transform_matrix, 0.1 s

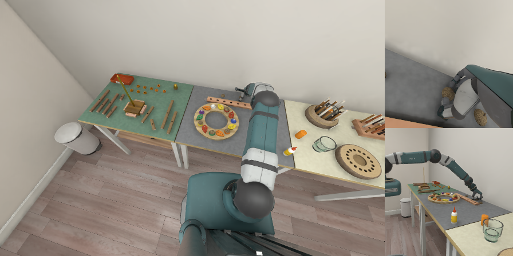R 807 -152 -3, 8 15 -98, 90 -44 0, 16, tips 17 24 107, 17 66 108, 6 43 74. Base. Camera 9 178 773, 53 4 -85, 7 -100 0
matrix: 0.435 0.897 0.079 0.807 0.883 -0.442 0.154 -0.152 0.173 0.003 -0.985 -0.003; gripper: 0.016; thumb: 0.017 0.024 0.107; index: 0.017 0.066 0.108; middle: 0.006 0.043 0.074
base: 0.000 0.000 0.000

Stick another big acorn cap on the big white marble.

matrix: 0.435 0.897 0.079 0.806 0.883 -0.442 0.154 -0.152 0.173 0.002 -0.985 -0.003; gripper: 0.013; thumb: 0.017 0.026 0.107; index: 0.017 0.064 0.107
